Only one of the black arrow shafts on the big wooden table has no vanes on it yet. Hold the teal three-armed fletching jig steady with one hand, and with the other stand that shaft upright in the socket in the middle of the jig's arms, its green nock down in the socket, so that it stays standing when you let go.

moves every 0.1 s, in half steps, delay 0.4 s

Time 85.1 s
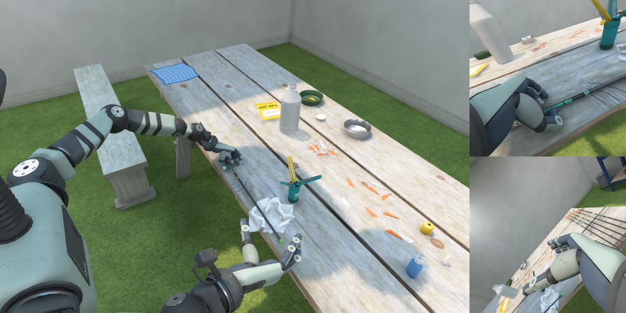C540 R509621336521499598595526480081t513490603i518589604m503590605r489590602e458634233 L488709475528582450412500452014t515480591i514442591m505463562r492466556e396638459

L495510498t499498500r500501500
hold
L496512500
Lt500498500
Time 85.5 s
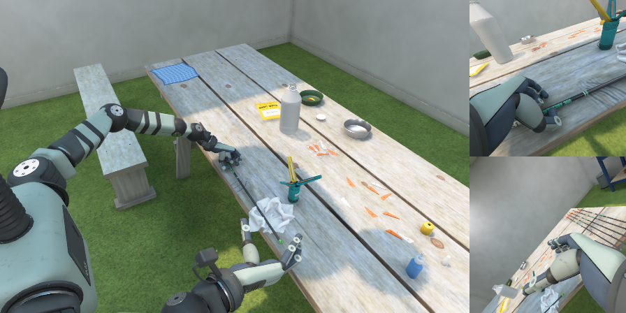C540 R509621336521499598595526480081t513490603i518589604m503590605r489590602e458634233 L488708475527582450412500452014t513479590i514442591m506463562r491466556e395637459

Lr501501500
hold
Lt500499500i500501500
L495510498t500500501i500505500r499500500
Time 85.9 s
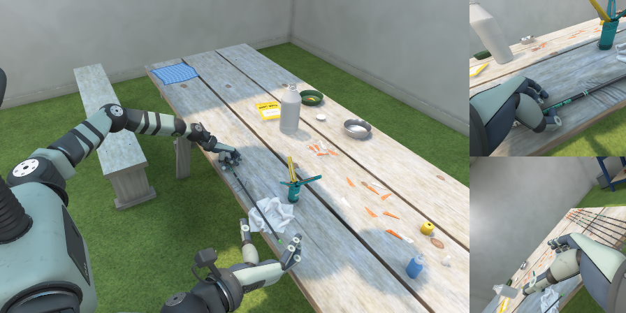C540 R509621336521499598595526480081t513490603i518589604m503590605r489590602e458634233 L488708475528582450412501453014t513479590i514442591m506463562r491466555e396637459

hold
Li500505500
Li500505500
Li501505500r501500500
Li501505500
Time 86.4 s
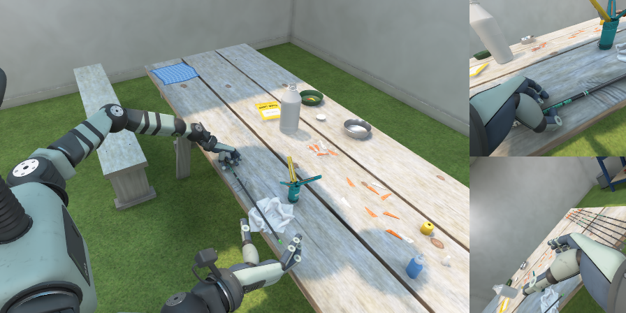C540 R509621336521499598595526480081t513490603i518589604m503590605r489590602e458634233 L488709475528582450412500453012t514479590i515445591m506463562r491466555e396637459

Li501505500
Li500505500
Li500505500
Lt500499500i500500499
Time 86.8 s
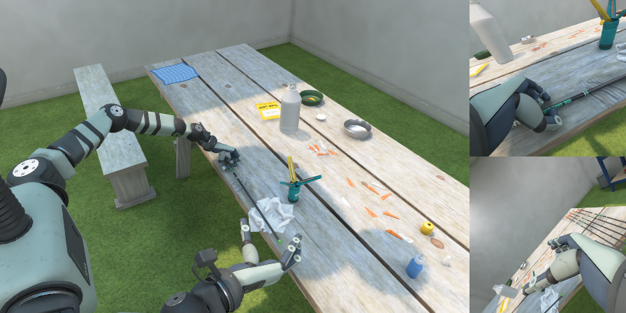C540 R509621336521499598595526480081t513490603i518589604m503590605r489590602e458634233 L488709475528582450412500453009t514479590i515451592m506463562r492466555e395637459

Lt500496499i500501498m500500498r500500499
Lt500495499i500501498m500500497r500500498
hold
Li500501500m500500497r500500498
